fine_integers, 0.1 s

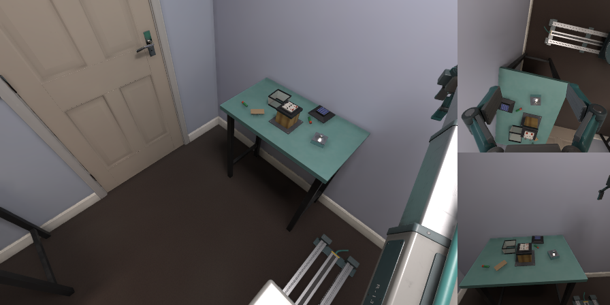R 887 151 365, 10 -6 -99, -97 -23 -9, 96. Base. Camera 6 224 834, 43 45 -78, 72 -69 0
88746,15130,36542,-24468,19387,-1877,9599,0,0,0

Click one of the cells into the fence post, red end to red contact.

88884,15194,36432,-24483,19393,-1869,9600,1969,7,516
